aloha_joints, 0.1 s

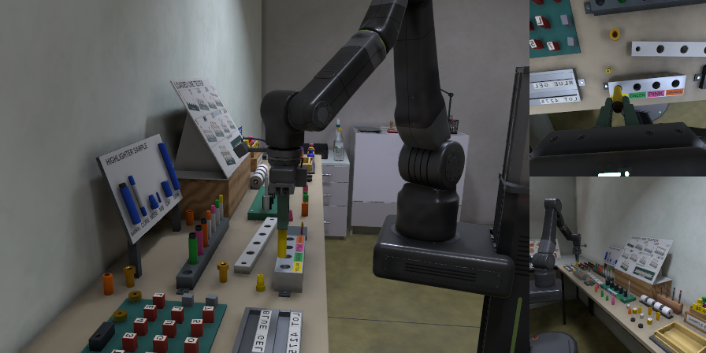R joints -60 29 98 0 53 46, 327 332 142, 0 0 -100, 25 -97 0, 17. Torso joints 443. Base. Camera 54 1136 437, 35 -91 -23, -93 -36 0
[-1.049, 0.504, 1.718, -0.005, 0.918, 0.803, 0.16, 0.443, 0.000, 0.000, 0.000]

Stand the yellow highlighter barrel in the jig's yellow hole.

[-1.060, 0.505, 1.744, -0.001, 0.894, 0.813, 0.11, 0.443, 0.000, 0.000, 0.000]
